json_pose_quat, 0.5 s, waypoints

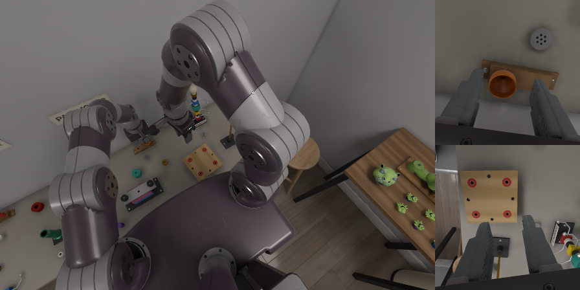R 354 -112 262, 0 0 -100, 96 28 0, 35. L 539 37 72, 0 0 -100, -1 100 0, 54. Base. Camera -4 -33 888, 37 -23 -90, -53 -85 0
{"right": {"position": [0.354, -0.112, 0.262], "rotation": [0.001, 0.601, 0.800, -0.001], "gripper": 0.035}, "left": {"position": [0.539, 0.037, 0.072], "rotation": [0.002, -0.005, 1.000, -0.001], "gripper": 0.054}, "base": [0.000, 0.000, 0.000]}

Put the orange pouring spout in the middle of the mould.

{"right": {"position": [0.354, -0.111, 0.262]}, "left": {"position": [0.545, 0.036, 0.067]}}
